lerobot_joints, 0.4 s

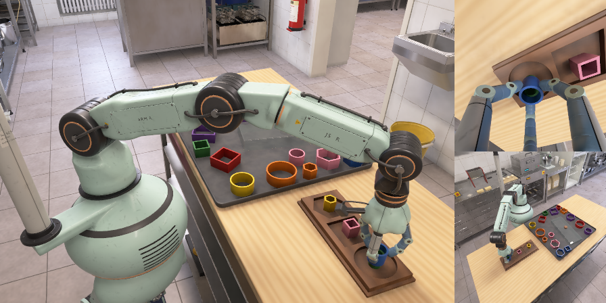R joints 156 73 39 3 73 -75, -679 -285 57, -4 -1 -100, 13 -99 1, 34, tips 0 -23 145, 21 13 145, -23 14 146. Torso joints 272. Base. Camera -838 340 705, 58 -59 -56, -72 -70 -1
{"j1.pos": 156.4, "j2.pos": 72.6, "j3.pos": 39.4, "j4.pos": 3.1, "j5.pos": 72.8, "j6.pos": -74.9, "grip.pos": 24, "thumb_x.pos": 0.0, "thumb_y.pos": -22.6, "thumb_z.pos": 145.4, "index_x.pos": 21.3, "index_y.pos": 13.1, "index_z.pos": 145.4, "middle_x.pos": -23.1, "middle_y.pos": 13.7, "middle_z.pos": 145.8, "t1.pos": 271.8, "forward.pos": 0.0, "left.pos": 0.0, "turn_left.pos": 0.0}

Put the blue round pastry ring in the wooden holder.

{"j1.pos": 156.4, "j2.pos": 73.4, "j3.pos": 40.3, "j4.pos": 3.1, "j5.pos": 71.1, "j6.pos": -75.0, "grip.pos": 25, "thumb_x.pos": 0.0, "thumb_y.pos": -24.8, "thumb_z.pos": 145.5, "index_x.pos": 23.0, "index_y.pos": 13.7, "index_z.pos": 145.6, "middle_x.pos": -24.8, "middle_y.pos": 14.4, "middle_z.pos": 145.9, "t1.pos": 271.8, "forward.pos": 0.0, "left.pos": 0.1, "turn_left.pos": 0.0}
